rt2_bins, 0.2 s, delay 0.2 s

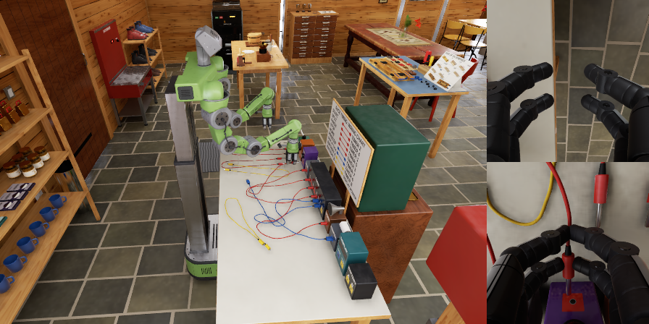R 508 44 846, -3 0 -100, 0 100 0, 0, tips 18 -2 147, 18 7 147, -18 11 145, -18 -11 145. L 399 413 902, 0 0 -100, 0 100 0, 30, tips 18 23 147, 18 -23 147, -18 -23 147, -18 23 147. Base. Camera 159 -1456 1918, 3 82 -57, 100 -5 -3

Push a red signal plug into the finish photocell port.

0 132 129 127 128 128 129 255 128 128 128 128 128 128 128 128 128 128 128 128 128 128 128 128 128 128 194 128 128 128 128 128 128 128 128 128 128 128 128 128 128 128
